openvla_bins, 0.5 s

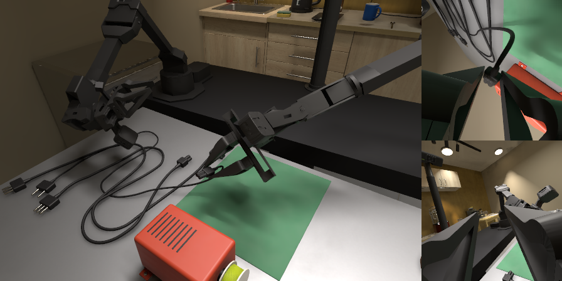R -135 -111 601, 91 -32 -26, -2 59 -81, 33. L 0 59 546, -82 55 16, 50 82 -28, 20. Camera 1304, -4 -81 -58

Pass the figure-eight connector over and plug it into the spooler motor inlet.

128 128 128 128 128 128 128 121 173 123 133 104 83 64
